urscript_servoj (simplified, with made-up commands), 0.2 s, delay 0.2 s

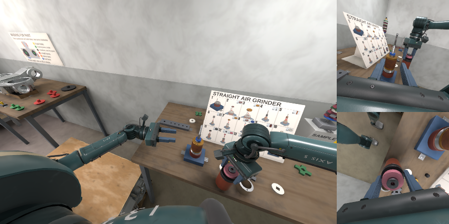R joints 85 40 -100 115 -99 80 -51, 387 -133 103, 0 0 -100, 80 61 0, 59. L joints 18 46 -33 96 -40 51 -94, 451 121 151, 21 -98 -1, -98 -21 0, 42. Torso joints 466. Base. Camera 112 28 558, 75 26 -61, 33 -95 0
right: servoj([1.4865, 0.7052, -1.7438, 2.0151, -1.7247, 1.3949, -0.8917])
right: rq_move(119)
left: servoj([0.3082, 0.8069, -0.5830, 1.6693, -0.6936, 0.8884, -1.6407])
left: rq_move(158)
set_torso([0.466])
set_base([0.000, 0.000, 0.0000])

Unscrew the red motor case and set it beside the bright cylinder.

right: servoj([1.4805, 0.7030, -1.7479, 2.0122, -1.7344, 1.3901, -0.8900])
right: rq_move(84)
left: servoj([0.3090, 0.8061, -0.5832, 1.6678, -0.6935, 0.8893, -1.6406])
